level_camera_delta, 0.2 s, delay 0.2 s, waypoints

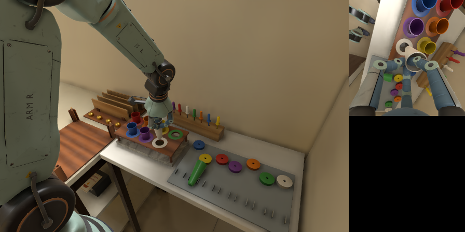R -83 467 577, -10 97 22, 59 -12 80, 2, tips 0 -9 145, 7 4 145, -9 4 143. Base. Camera 644, -3 60 80, 100 5 0

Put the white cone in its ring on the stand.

R499542499500500499498t501507497i491491493m505501499 B500501500
